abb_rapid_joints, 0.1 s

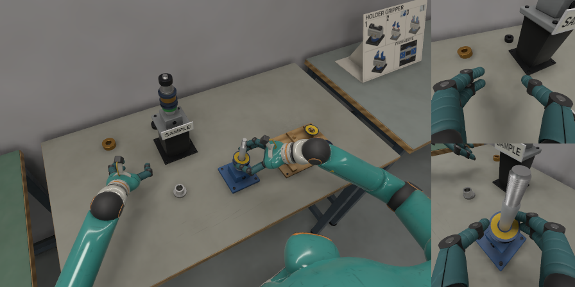R joints 48 37 -36 115 -130 61 -88, 504 2 117, 49 65 -58, 84 -52 14, 45, tips 0 -32 145, 12 25 145, -12 36 147. L joints 22 60 -11 109 -132 47 -72, 571 340 92, 82 -22 -53, -26 -96 0, 61, tips 0 40 146, 12 -39 147, -12 -38 147. Torso joints 484. Base. Camera 41 234 824, 60 -18 -78, -26 -97 3
T_ROB_R: MoveAbsJ [48.5,37.5,-35.7,114.6,-130.3,61.2,-87.8], vmax, fine, tool0;
T_ROB_R: g_MoveTo 44.9;
T_ROB_R: Set_thumb [0.0,-31.6,145.5];
T_ROB_R: Set_index [11.5,25.2,145.3];
T_ROB_R: Set_middle [-11.5,35.6,147.0];
T_ROB_L: MoveAbsJ [22.2,59.8,-11.0,108.6,-132.2,46.6,-71.7], vmax, fine, tool0;
T_ROB_L: g_MoveTo 61.3;
T_ROB_L: Set_thumb [0.0,39.9,145.5];
T_ROB_L: Set_index [11.5,-38.6,146.7];
T_ROB_L: Set_middle [-11.5,-38.4,146.8];
Set_torso [483.8];
Set_base [0.0,0.0,0.0];

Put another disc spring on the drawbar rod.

T_ROB_R: MoveAbsJ [48.1,37.4,-36.0,114.4,-130.6,60.7,-88.1], vmax, fine, tool0;
T_ROB_R: g_MoveTo 30.9;
T_ROB_R: Set_thumb [0.0,-31.1,145.5];
T_ROB_R: Set_index [11.5,24.9,145.2];
T_ROB_R: Set_middle [-11.5,34.6,147.0];
T_ROB_L: g_MoveTo 61.7;
T_ROB_L: Set_thumb [0.0,40.1,145.5];
T_ROB_L: Set_index [11.5,-39.4,146.8];
T_ROB_L: Set_middle [-11.5,-38.7,146.9];
